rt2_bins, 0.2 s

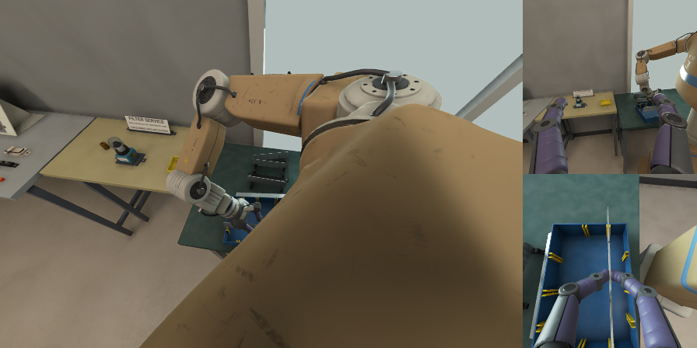R 152 -221 113, -53 -26 -81, -44 90 0, 0, tips 0 -6 145, 0 6 146. L 343 358 503, 33 -94 -7, -94 -33 -3, 126, tips 0 75 146, 0 -74 147. Base. Head -58 56. Camera 52 -57 709, 30 -48 -83, -85 -53 0

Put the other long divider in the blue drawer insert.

0 128 128 123 128 129 126 254 128 128 128 128 128 128 128 128 128 128 128 128 0 128 128 128 128 128 128 128 128 128 128 128
